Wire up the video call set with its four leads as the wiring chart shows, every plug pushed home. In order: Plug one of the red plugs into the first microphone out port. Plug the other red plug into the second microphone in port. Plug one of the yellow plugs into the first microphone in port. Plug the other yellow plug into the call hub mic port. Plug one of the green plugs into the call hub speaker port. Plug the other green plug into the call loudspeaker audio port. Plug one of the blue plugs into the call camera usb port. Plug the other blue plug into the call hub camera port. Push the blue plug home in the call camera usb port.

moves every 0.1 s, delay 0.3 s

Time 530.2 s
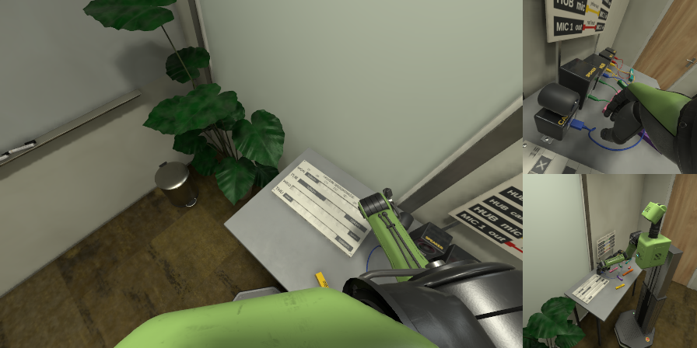C556 R611686307517598510570495428023t515528625i524566626m507566626r490540567e589621250 E491557

R519530519500501503500
R513521513501500503500
R507514507
R503510502501500501500
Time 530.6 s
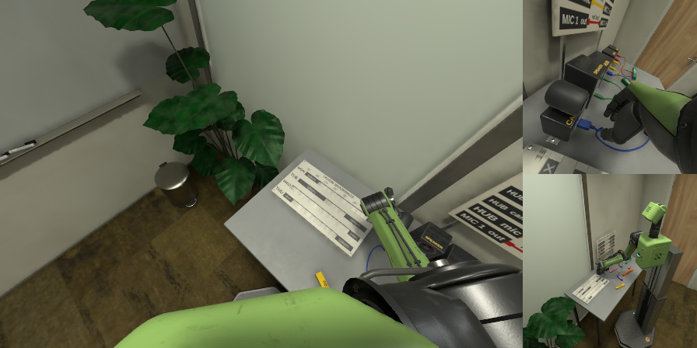C556 R617694312514599509569497427023t515528625i524566626m507566626r490540567e586622259 E491557

R502506501
hold
hold
hold
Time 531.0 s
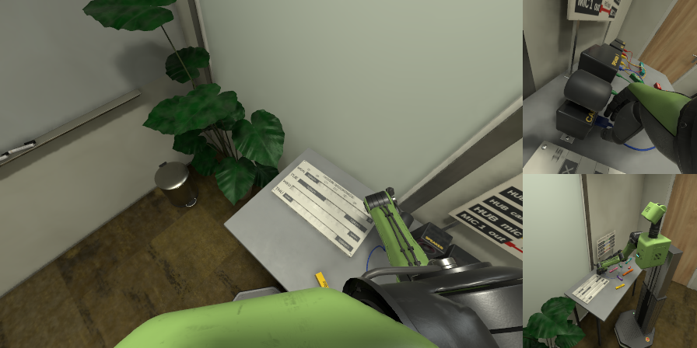C556 R619700315512599510569499427023t515528625i524566626m507566626r490540567e585622263 E491557

R500500500500500500500
hold
hold
Rt500505500i500494500m500495500
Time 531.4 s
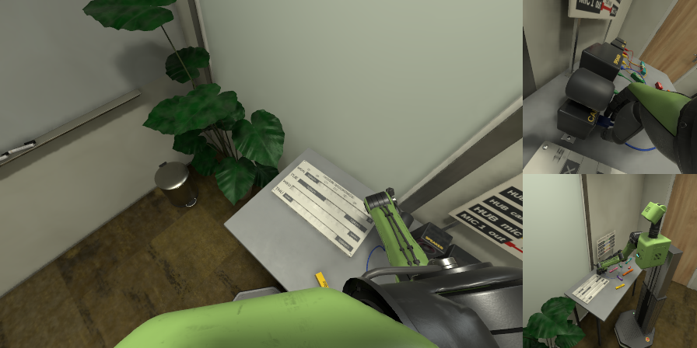C556 R620701315512599510569500427023t515528625i524566626m507566626r490540567e585622263 E491557

Rt500506500m500494500
Rt500506500i500493500m500494500
Rt500505500i500498500m500494500
Rt500500499i500499499m500494499
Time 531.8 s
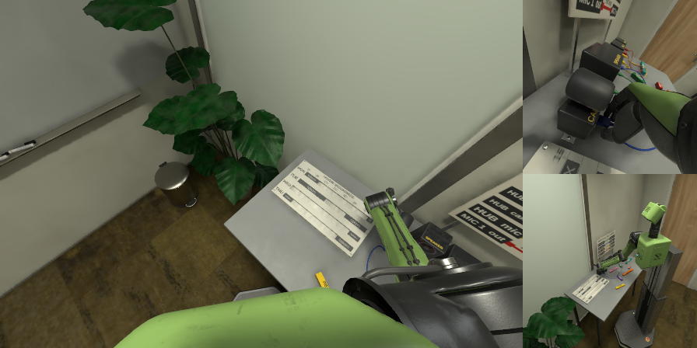C556 R620701315511599510569500427016t515531625i524562626m507562626r490540567e585622263 E491557

Rt500503499i500495499m500499499
Rt501511497i499491498m499497498r500500498
R500499500t501518495i498489497m499495497r500500497
hold
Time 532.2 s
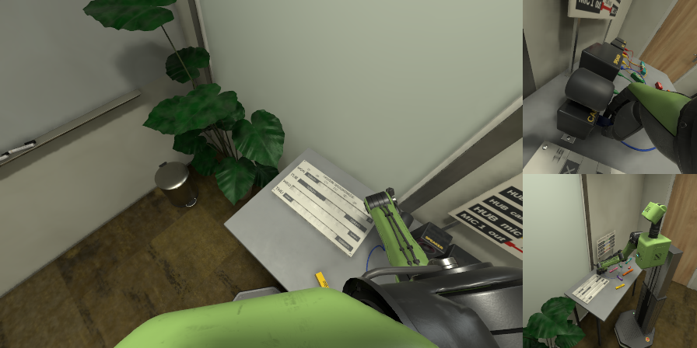C556 R620701315511599510569500427012t515532625i524561626m507558626r490540567e585622263 E491557

Ri498489496m500493497r500500497
Rr500500497
hold
Rt502516494r500500497
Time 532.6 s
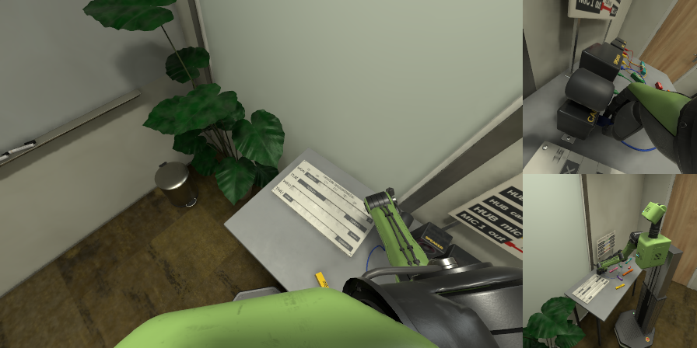C556 R620701315512599510569500427010t515534625i524560626m506558625r490540563e585622263 E491557

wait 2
Rr500501497
R499499501
hold
Rr500501499
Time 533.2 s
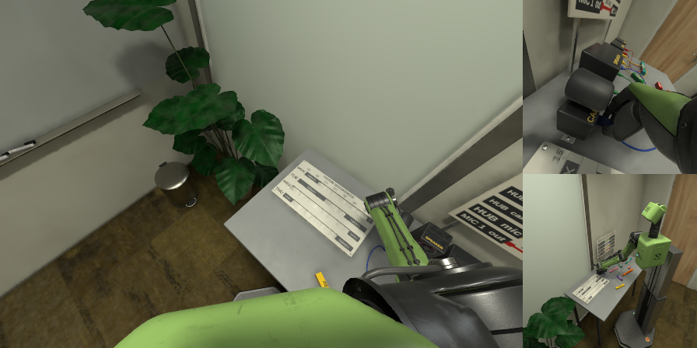C556 R620701315512599510569500427009t515534624i525560626m506557625r490541559e585622263 E491557

hold
hold
R500499502t502523492i497486495m499490496r500501499
R500499503500501500500t503527489i496483494m499488494
R501499505500502500500t504530487i496482493m499487493
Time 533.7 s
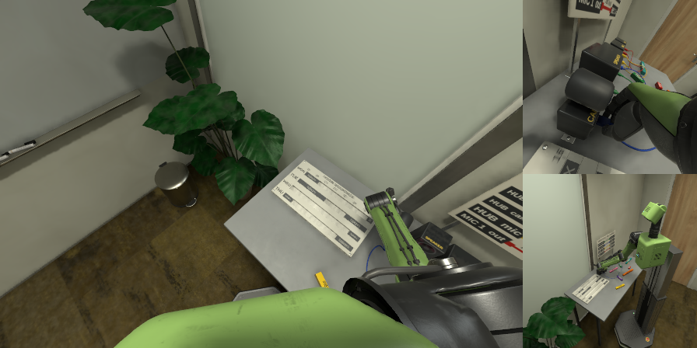C556 R619701315512599510569500427009t515534624i525560626m506557625r490542556e585622263 E491557

R502499506500502500500t504531486i496481493m499486493
R503499507501502500500i497481492
R504499508501502500500
R504498509
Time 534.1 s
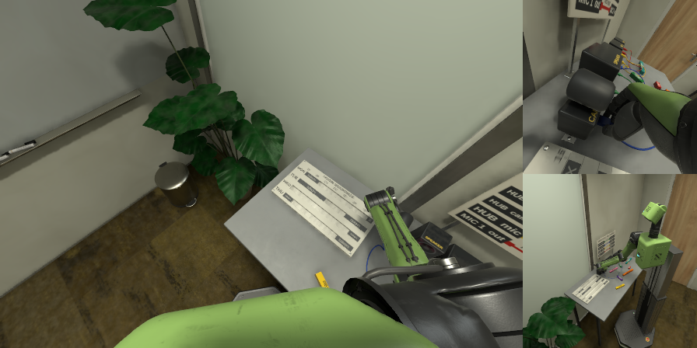C556 R620701316512599509567499426008t514535624i523560626m506557625r490543556e584622266 E491557

R504498509501501500500
hold
hold
R504498510t506533484i496480492m500484492
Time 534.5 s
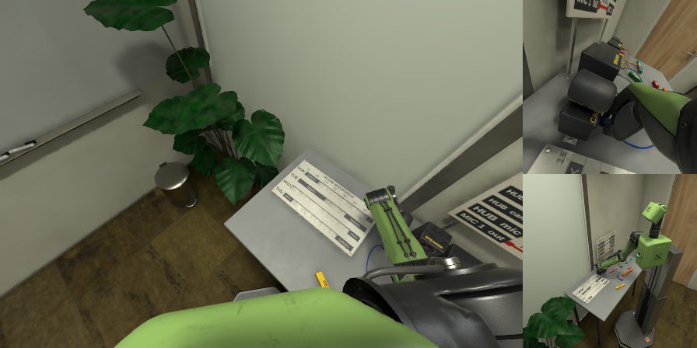C556 R620701317512599508564499424008t513536624i524560626m505557625r490543556e584621268 E491557

R505498511t507535483i496479491m500484491
R505498512502500500500i496478491m499483491
R507497513t506535482
R507497514
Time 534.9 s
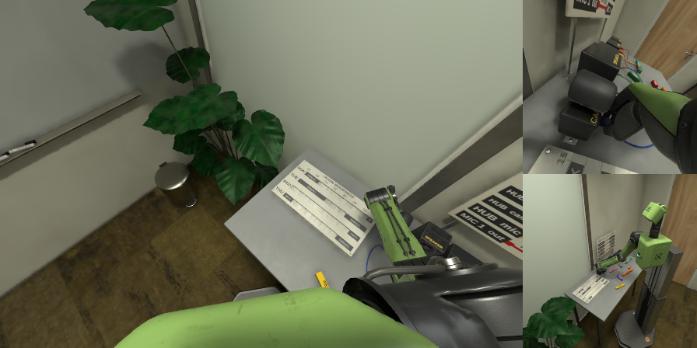C556 R620701317512599508564498423008t513536624i523560626m508557625r490543556e584621269 E491557

hold
hold
R505498509503496500500
R503499506503494500500
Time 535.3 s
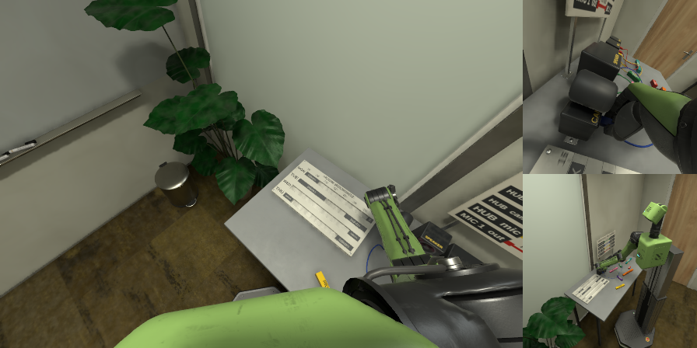C556 R620701317512599508563498423008t512537624i521561626m506558625r490543556e584621270 E491557

R502500504502495500500
R501501502
hold
R500500503
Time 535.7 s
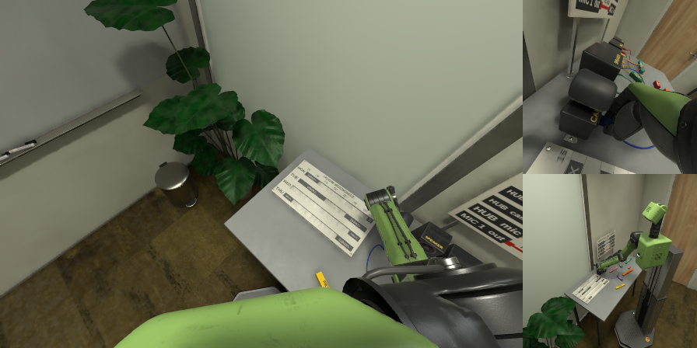C556 R620701316511599510567500426008t513536624i521561626m506558625r490543556e584621266 E491557

hold
hold
R500499501t505531485i499478491m499485492r500500501
R499499500t503516493i501488495m499495496r500498504
Rt501497499i501502498m499506499r500497507
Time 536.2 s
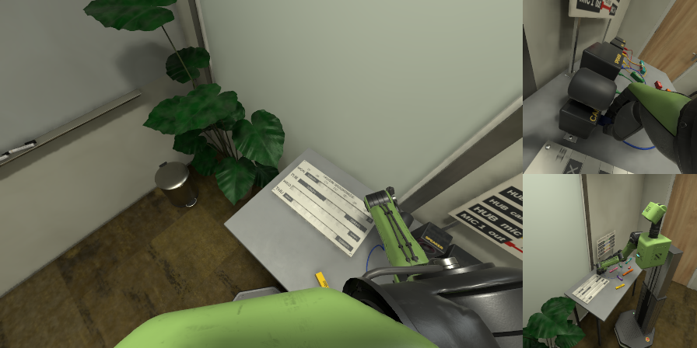C556 R620701316511599510567500426008t514536624i521561626m507557625r490543556e584622265 E491557

R499499500t500491500i502506499m500510500r500499505
Rt500489501i501506499m500510501r500499506
R499499498i501505500m500508501r500500505
R498495497500500499500t500497500i500502500m500502500
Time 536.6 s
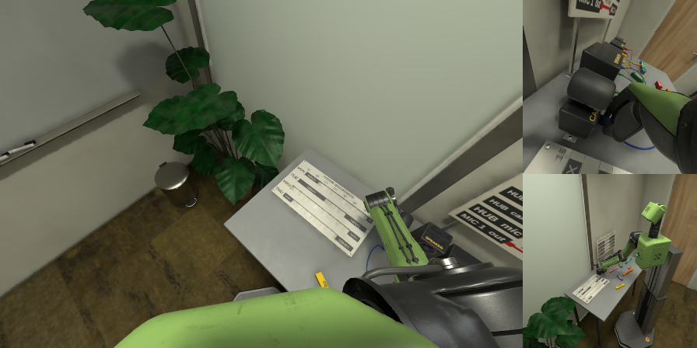C556 R619701316512599511568500426015t515533623i523564625m506562624r490541562e584622264 E491557

R496489496499500499500i500500501
R492481493499499498500t500501500i500499500m500498500
R489475489499499497500
R485477484499500497500
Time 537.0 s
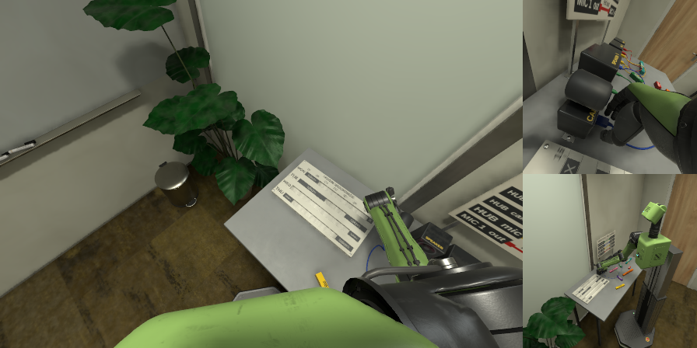C556 R618698315513599510568499427028t515526624i524568625m506569625r490541566e585622262 E491557

R482483482
R485490486500500499500
R491495491
R496498496
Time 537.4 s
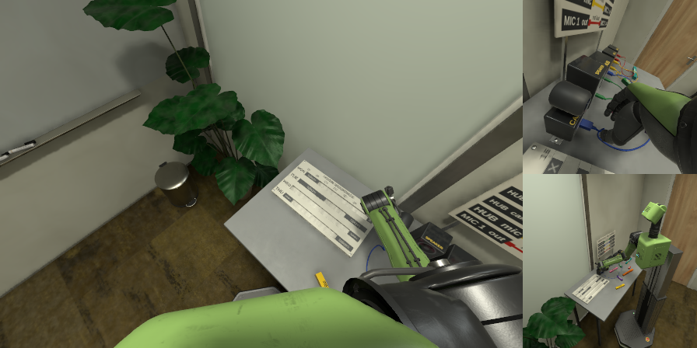C556 R613689309516598510568496427026t515526624i524567625m506567625r490541566e588621253 E491557

hold
hold
hold
hold
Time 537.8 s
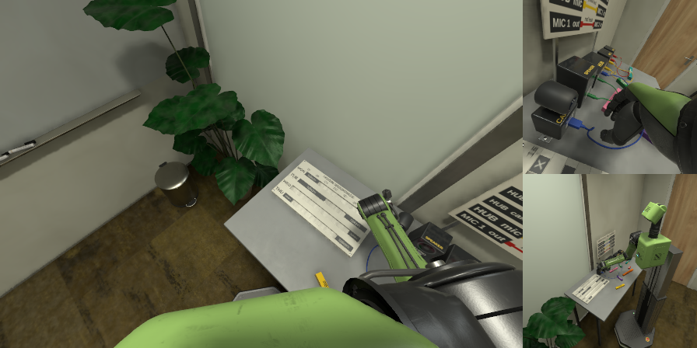C556 R610687306517598510568496427026t515526624i524567625m506567625r490541566e588621250 E491557

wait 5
R497495491496493501500t500492500i500508500m500508500
R495490482492487503500t500488500i500512500m500512500
R495488476491485503500
R495487476491485503500
R495487476490485503500
